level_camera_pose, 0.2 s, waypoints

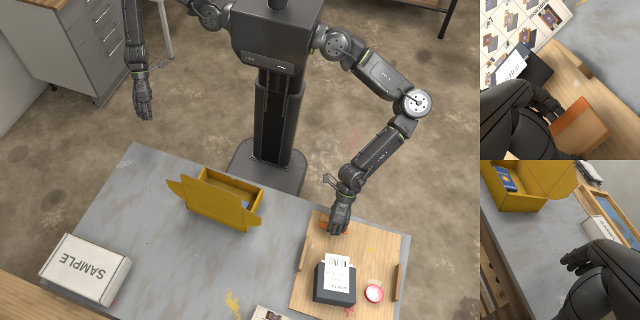R -353 1064 893, 0 100 0, 8 0 -100, 81, tips 12 -11 103, 18 89 104, 3 89 105, -10 90 102, -24 87 86. L 303 1196 480, 1 100 0, 33 0 95, 49, tips 13 -6 105, 17 -67 105, 3 -67 106, -11 -67 102, -23 -63 92. Base. Camera 2109, -1 85 53, 100 1 0
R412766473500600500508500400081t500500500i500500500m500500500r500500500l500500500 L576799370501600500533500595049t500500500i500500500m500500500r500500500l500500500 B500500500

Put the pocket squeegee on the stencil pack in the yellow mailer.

R412766473500600500508500400080i500499500 L576785370501600501533499595034t500482498i500511499m500507498r500502500
